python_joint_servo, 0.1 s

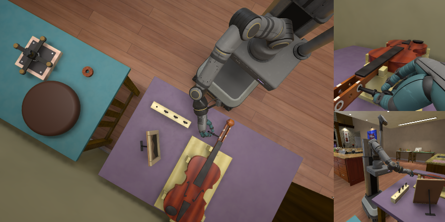R joints 43 46 39 99 63 38 -74, 555 82 96, -8 71 -70, 94 28 18, 8, tips 19 30 103, 17 51 104, 0 49 104. Torso joints 426. Base. Camera 679 -84 1108, -6 -5 -100, -67 74 0
arm.servo_j([0.752, 0.811, 0.679, 1.731, 1.094, 0.659, -1.297])
arm.gripper.move(0.008)
arm.move_thumb(0.019, 0.030, 0.103)
arm.move_index(0.017, 0.051, 0.104)
arm.move_middle(0.000, 0.049, 0.104)
torso.move(0.426)
base.move(0.000, 0.000, 0.000)

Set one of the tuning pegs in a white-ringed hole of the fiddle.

arm.servo_j([0.755, 0.815, 0.684, 1.734, 1.099, 0.656, -1.307])
arm.gripper.move(0.059)
arm.move_thumb(0.030, -0.007, 0.103)
arm.move_index(0.016, 0.071, 0.107)
arm.move_middle(-0.003, 0.069, 0.109)
